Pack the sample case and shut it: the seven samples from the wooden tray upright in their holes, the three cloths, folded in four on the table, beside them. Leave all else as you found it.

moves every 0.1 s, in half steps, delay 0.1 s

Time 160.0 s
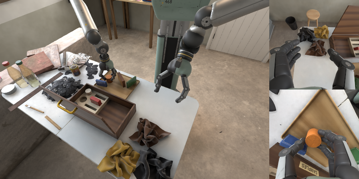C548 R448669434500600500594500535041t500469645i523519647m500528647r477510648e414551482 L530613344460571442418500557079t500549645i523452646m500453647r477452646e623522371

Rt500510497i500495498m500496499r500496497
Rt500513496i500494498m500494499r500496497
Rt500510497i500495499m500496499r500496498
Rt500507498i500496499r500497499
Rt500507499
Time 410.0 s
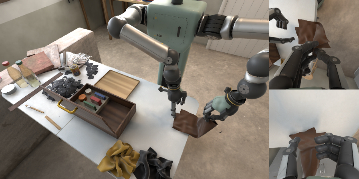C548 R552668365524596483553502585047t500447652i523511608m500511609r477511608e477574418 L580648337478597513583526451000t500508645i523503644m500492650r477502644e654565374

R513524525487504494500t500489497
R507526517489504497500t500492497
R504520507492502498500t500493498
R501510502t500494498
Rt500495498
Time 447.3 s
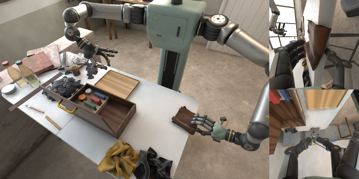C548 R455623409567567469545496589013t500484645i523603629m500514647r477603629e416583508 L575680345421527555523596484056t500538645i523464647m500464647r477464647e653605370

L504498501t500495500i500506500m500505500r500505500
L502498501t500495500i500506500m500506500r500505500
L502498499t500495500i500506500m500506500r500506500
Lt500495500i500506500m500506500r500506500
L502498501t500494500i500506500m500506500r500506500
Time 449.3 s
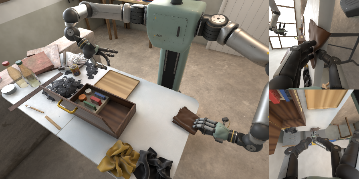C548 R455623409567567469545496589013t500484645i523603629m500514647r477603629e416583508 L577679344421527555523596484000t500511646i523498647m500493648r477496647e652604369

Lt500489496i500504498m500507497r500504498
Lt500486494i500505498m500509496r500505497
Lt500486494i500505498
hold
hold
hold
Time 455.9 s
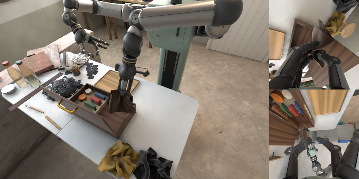C548 R437616426553566447566506575013t500484645i523603629m500514647r477603629e423587534 L480626359476593472485468406000t500509645i523504644m500491649r477500645e572545374

L449498497487518494500
L452498494487518496500
L455500489489516497500
L457504485487514496500
L459514483487514496500
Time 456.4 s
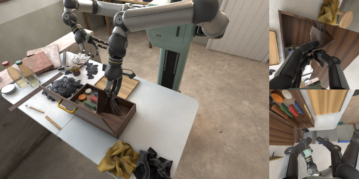C548 R437616426553566447566506575013t500484645i523603629m500514647r477603629e423587534 L466626357476591465469459414000t500509645i523504644m500491649r477500645e557546383

L460524480485514495500
L463530476484512497500
L470526481488510498500
L481518486492506500500
hold
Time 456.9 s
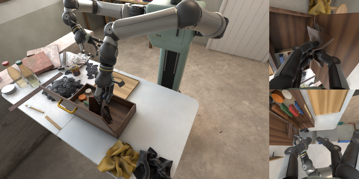C548 R437616426553566447566506575013t500484645i523603629m500514647r477603629e423587534 L455633351476587457458451424000t500509645i523504644m500491649r477500645e547553389

L502500501
L504496501500500500500
L504498501
hold
hold
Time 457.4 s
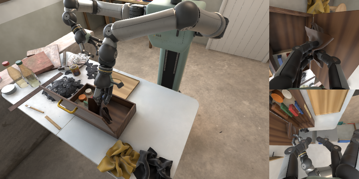C548 R437616426553566447566507575013t500484645i523603629m500514647r477603629e423587534 L455634351475587456457450425000t500509645i523504644m500491649r477500645e545554389

hold
L504498499
hold
hold
hold
L504496501
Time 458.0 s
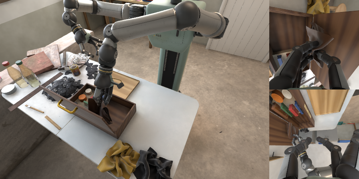C548 R437616426553566447566506575013t500484645i523603629m500514647r477603629e423587534 L455634350475587456457450425000t500509645i523504644m500491649r477500645e545554389

hold
hold
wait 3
L502506501
L500512500
L499520498
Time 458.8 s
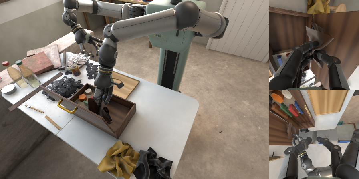C548 R437616426553566447566506575013t500484645i523603629m500514647r477603629e423587534 L455634350475587456457450425000t500509645i523504644m500491649r477500645e545554389

L497524495
L497528495
L499530496
L501528496
L501530498
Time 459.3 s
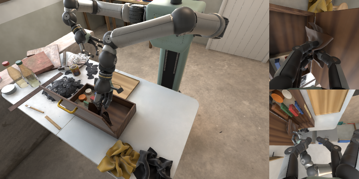C548 R437616426553566447566506575013t500484645i523603629m500514647r477603629e423587534 L454641349476587456457450425000t500509645i523504644m500491649r477500645e543559388

L501530498
L501530498e489518503
L501528498
L502526501502500501500
L505526504504500499500e494530492
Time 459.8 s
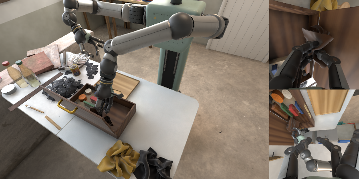C548 R437616426553566447566506575013t500484645i523603629m500514647r477603629e423587534 L453650348476587456457450425000t500509645i523504644m500491649r477500645e542563388

L508526507505500497500e494532492
L511524512506500495500
L514522517506500495500
L513520521507500498500
L514522523507500496500
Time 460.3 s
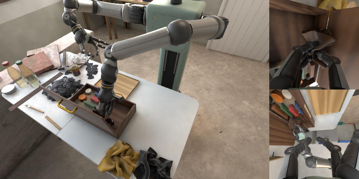C548 R437616426553566447566506575013t500484645i523603629m500514647r477603629e423587534 L455657351478589461456455422000t500509645i523504644m500491649r477500645e541568386

L515522521507500496500
L515520521506500495500
L515518521507500496500
L515518521507500496500
L515520519507500496500
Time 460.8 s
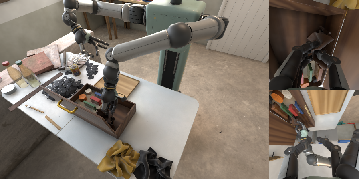C548 R437616426553566447566506575013t500484645i523603629m500514647r477603629e423587534 L458664357481592467454462420000t500509645i523504644m500491649r477500645e541571385

L515520519507500496500
L515518521510500495500
L515514521507500496500
L513512519507500496500
L511508512
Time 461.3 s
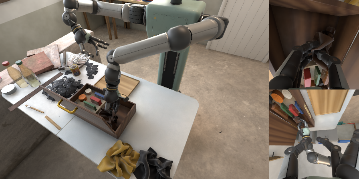C548 R437616426553566447566506575013t500484645i523603629m500514647r477603629e423587534 L461669362485595474453470417000t500509645i523504644m500491649r477500645e542573384

L506504506502500499500
hold
hold
hold
L501486498
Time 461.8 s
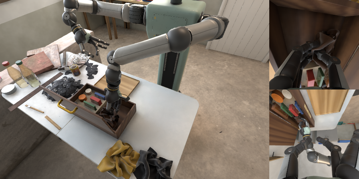C548 R437616426553566447566506575013t500484645i523603629m500514647r477603629e423587534 L462671364487596476453473416000t500509645i523504644m500491649r477500645e542574383

L499476496498500501500
L498462493
L498454491498500501500
L499448489497500503500
L503450490497500503500
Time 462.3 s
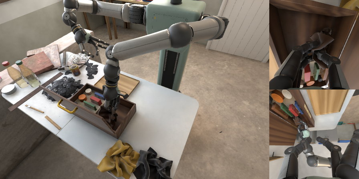C548 R437616426553566447566506575013t500484645i523603629m500514647r477603629e423587534 L461662362486596474453471417000t500509645i523504644m500491649r477500645e542570384

L505446491499492502500
L508446494503484503500
L508442494505480504500
L513440491507478504500
L516442490507478504500
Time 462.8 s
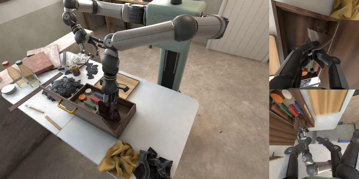C548 R437616426553566447566506575013t500484645i523603629m500514647r477603629e423587534 L462648360486596474464471411000t500509645i523504644m500491649r477500645e545563384

L516446490507478504500
L516456490505478504500e503474511
L516466490505478504500e505472512
L517474491507476504500e505484506
L519482491508474502500e506494502
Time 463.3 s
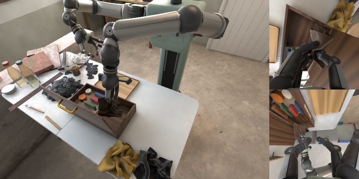C548 R437616426553566447566506575013t500484645i523603629m500514647r477603629e423587534 L465636357487596477485475404000t500509645i523504644m500491649r477500645e548556385

L522488490506474502500e503490503
L522488490506474502500e506494500
L524488490507472504500e507492498
L526490491507472504500e509490497
L526490489506472502500e509492498
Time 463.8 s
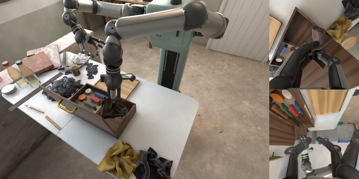C548 R437616426553566447566506575013t500484645i523603629m500514647r477603629e423587534 L471633354490598480510481402000t500509645i523504644m500491649r477500645e550553384

L528492490508472502500e509492497
L528492490508472502500e512490495
L528492490506472502500e512496493
L528494490505472504500e514500488
L528496490507474504500e516498488
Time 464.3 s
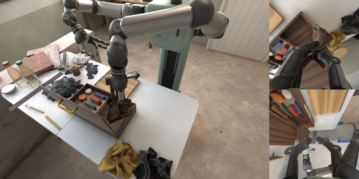C548 R437616426553566447566506575013t500484645i523603629m500514647r477603629e423587535 L477631351493598484536487408000t500509645i523504644m500491649r477500645e555549382

L529496488508474502500e514494494
L526496491508472502500e511498493
L526496491506472502500e509502490
L526500491506472502500e508500494
L524502490506472500500e506498500
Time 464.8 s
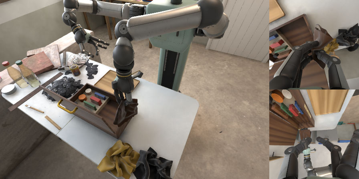C548 R437616426553566447566506575013t500484645i523603629m500514647r477603629e423587535 L484631348494599488559494420000t500509645i523504644m500491649r477500645e560548379

L524504489506472500500e503502497
L524506490506472500500
L524510489506472500500
L524512489506472500500
L524514490506472500500e505510489
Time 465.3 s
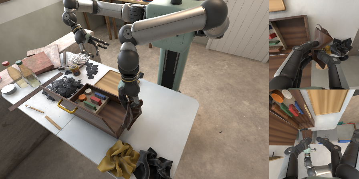C548 R437616426553566447566506575013t500484645i523603629m500514647r477603629e423587534 L490633345496600492578498438000t500509645i523504644m500491649r477500645e563549377

L519512493504478499500e503504497
L514508496502486501500e501502498
L509504498502492501500e498502499
hold
hold
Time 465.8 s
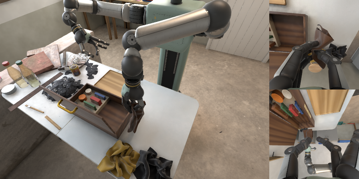C548 R437616426553566447566507575013t500484645i523603629m500514647r477603629e423587535 L493635343497600495587500451000t500509645i523504644m500491649r477500645e565550375

hold
L504498501
R505498497 L508498500 B500500498
R507498490500498500500 L514498496500498500500 B500500495
R511498485500496500500 L521498492500496500500 B500500491
R513498479499496502500 L526498489500494500500 B500500488
R516498474499494502500 L533498487500494500500 B500500485
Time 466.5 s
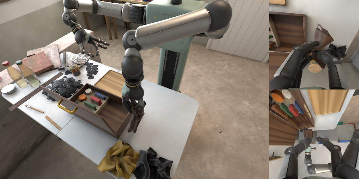C548 R437616426553566447566506575013t500484645i523603629m500514647r477603629e423587535 L494635343498600495587500451000t500509645i523504644m500491649r477500645e565549374

R518498470500492500500 L538498484500494500500 B500500482
R519498466500492500500 L543498482500492500500 B500500480
R519498464500492500500 L543498482500492500500 B500500479
R522498463500492500500 L546498480500492500500 B500500479
R522498463500492500500e487486461 L546498480500490500500 B500500478
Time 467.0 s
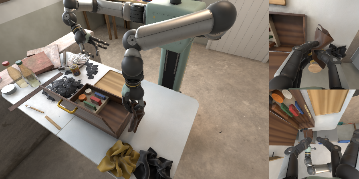C548 R437616426553567447566507575013t500484645i523603629m500514647r477603629e422585535 L494635343498600495587500451000t500509645i523504644m500491649r477500645e566549369

R519496464500492500500 L543498482500492500500 B500500479
R518496470499492502500 L538498484500492500500 B500500481
R517498472499494502500 L536498486500492500500 B500500484
R513498477500496500500 L531500488 B500500486
R512498483500496500500 L524498490500496500500 B500500489
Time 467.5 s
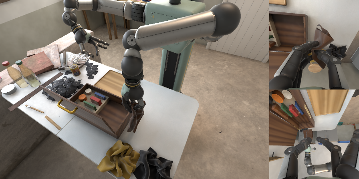C548 R437616426553567447566507575013t500484645i523603629m500514647r477603629e423582536 L493635344498600495587500451000t500509645i523504644m500491649r477500645e567549365

R510498488 L517498493 B500500492
R506498495 L509498497e502496501
Le497496503
hold
hold
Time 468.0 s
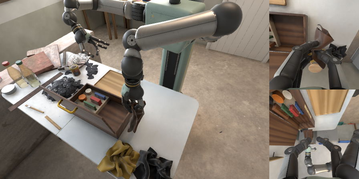C548 R437616427552567447567507574013t500484645i523603629m500514647r477603629e424581537 L493635343498600495587500450000t500509645i523504644m500491649r477500645e567548364

hold
hold
hold
hold
hold
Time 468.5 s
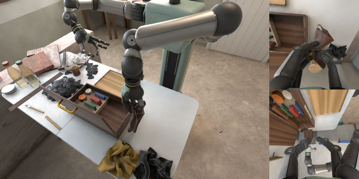C548 R437616427552567447567507574013t500484645i523603629m500514647r477603629e424581537 L493635344498600495587500450000t500509645i523504644m500491649r477500645e567548364

hold
hold
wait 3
L504506501
L502516501
L502524501
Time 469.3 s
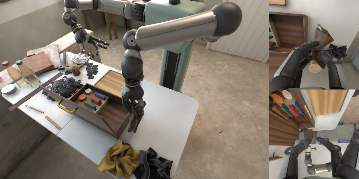C548 R437616427552567447567507574013t500484645i523603629m500514647r477603629e424581537 L493636344498600495587500450000t500509645i523504644m500491649r477500645e567548364

L500528500498500501500
L499530502
L497528503
L494526505498500499500
L492524506496500499500
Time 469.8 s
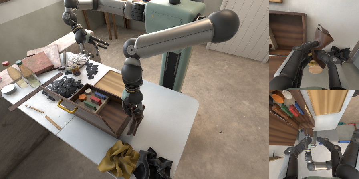C548 R437616427552567447567507574013t500484645i523603629m500514647r477603629e424581537 L492644344498600494587499450000t500509645i523504644m500491649r477500645e566552362

L487524509497500497500
L484522512497500495500
L479516515496500493500
L478514516496500493500
L478510516495500494500
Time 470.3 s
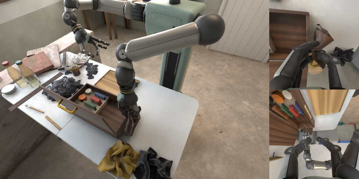C548 R437616427552567447567507574013t500484645i523603629m500514647r477603629e424581537 L487650347502600491587493450000t500509645i523504644m500491649r477500645e558555364

L479506515497500497500
R504498499 L476504516497500497500
L476504518497500495500
L474504517497500495500
L474504517497500495500
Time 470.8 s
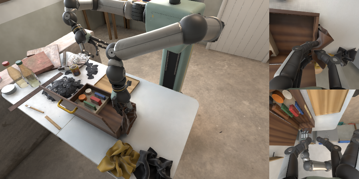C548 R437616426552567447567507574013t500484645i523603629m500514647r477603629e423581537 L480652351507599488586488451000t500509645i523504644m500491649r477500645e547558370

L476506516497500497500
L478508516497500497500e461510532
L479510515
L477510514
L479514515498500499500
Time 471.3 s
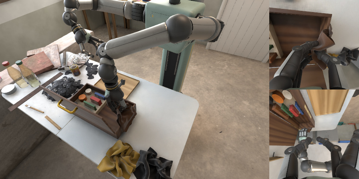C548 R437616427552567447567507574013t500484645i523603629m500514647r477603629e423581537 L473655355510599486586484451000t500509645i523504644m500491649r477500645e537560377

L479514515499500498500
L479514515
L481516515
L483518514498500499500
L484518512
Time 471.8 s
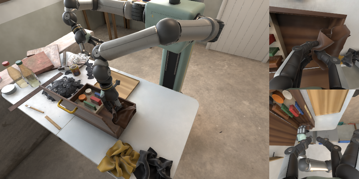C548 R437616427552567447567507574013t500484645i523603629m500514647r477603629e423581537 L466659359512598486585483451000t500509645i523504644m500491649r477500645e530565384

L484520512
L484520512
L486522512
L486520512
L486522510
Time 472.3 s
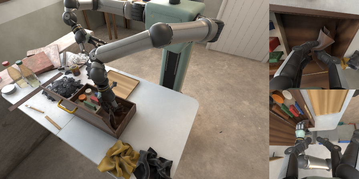C548 R437616427552567447567507574013t500484645i523603629m500514647r477603629e423581537 L461665362512598485585482451000t500509645i523504644m500491649r477500645e524572389

L486522510
L489516507
L494512506
hold
hold
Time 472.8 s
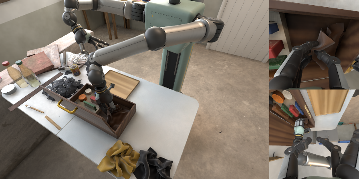C548 R437616427552567447567507574013t500484645i523603629m500514647r477603629e423581537 L457670364512598485585482451000t500509645i523504644m500491649r477500645e520578394

hold
L504498501
hold
L503502503
L503504503498500501500
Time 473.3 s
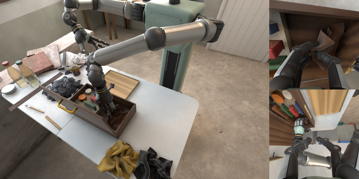C548 R437616427552567447567507574013t500484645i523603629m500514647r477603629e423581537 L457670364512598485585482451000t500509645i523504644m500491649r477500645e519578394

L501506504496500501500
L499506504494500500500
L498508506494502500500
L498508506494502500500
L501506504494500500500
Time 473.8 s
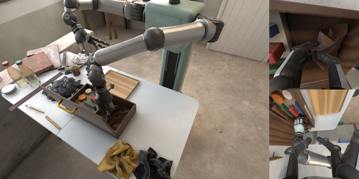C548 R437616427552567447567507574013t500484645i523603629m500514647r477603629e423581537 L456672365512597480585480451000t500509645i523504644m500491649r477500645e518580396

L501504502496500501500
hold
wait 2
Lm500512495
Lt500494497i500495501m500507496r500497500
L504496501t500505499i500485502m500497497r500487501
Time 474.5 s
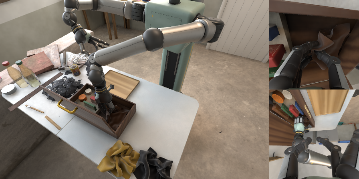C548 R437616427552567447567507574013t500484645i523603629m500514647r477603629e423581537 L455673365511597478585479451000t500509645i523504644m500491649r477500645e518581397

Lt500513500i500483501m500489498r500486500
Lt500515500i500480501m500488498r500484500
Lt500512501i500486501m500490500r500487501
Lt500506500
hold
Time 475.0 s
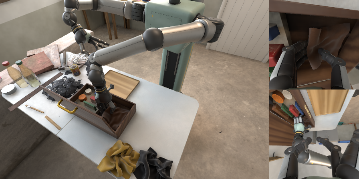C548 R437616427552567447567507574013t500484645i523603629m500514647r477603629e423581537 L455673365511597478585479451024t500521645i523482646m500480646r477482646e518580397

Lt500501500
Li500499500
L504498501
hold
L503498503
hold
L504496501
hold
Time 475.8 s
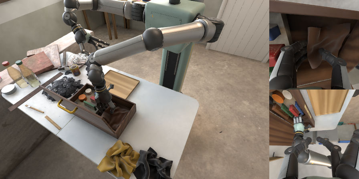C548 R437616427552567447567507574013t500484645i523603629m500514647r477603629e423581537 L455673365511597478585479451026t500523645i523479647m500479647r477479647e517581398

hold
hold
L504500501504500507500
L501498502507500512500
L500494500509500517500
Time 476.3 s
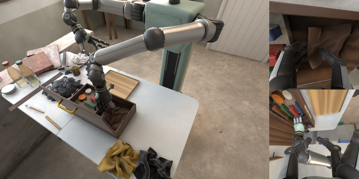C548 R437616427552567447567507574013t500484645i523603629m500514647r477603629e423581537 L455673365508598480585483451026t500523645i523479647m500479647r477479647e519580396

L496492505509500517500
L496490505509500517500
L496490507510500516500
L494488505509500513500
L494486505505500510500
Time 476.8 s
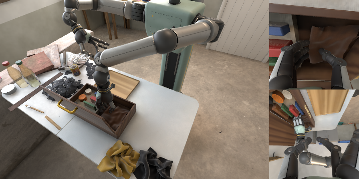C548 R437616427552567447567507574013t500484645i523603629m500514647r477603629e423581537 L453671367494599488587499450026t500523645i523479647m500479647r477479647e528575382

L499478502504500507500
L502472501503500505500
L504464499
L508460500
L512452495e510470501
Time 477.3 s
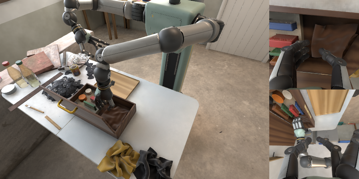C548 R437616427552567447567507574013t500484645i523603629m500514647r477603629e423581537 L452665367489599490587505451026t500523645i523479647m500479647r477479647e532571378

L517450493e513466500
L517460493
L518472495
L521470494
L526464491
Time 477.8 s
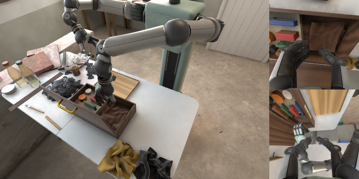C548 R437616427552567447567507574013t500484645i523603629m500514647r477603629e423581537 L456654365489599490587505451026t500523645i523479647m500479647r477479647e536563377

L528460490
L530462490
L530462490
L532464491
L527470494
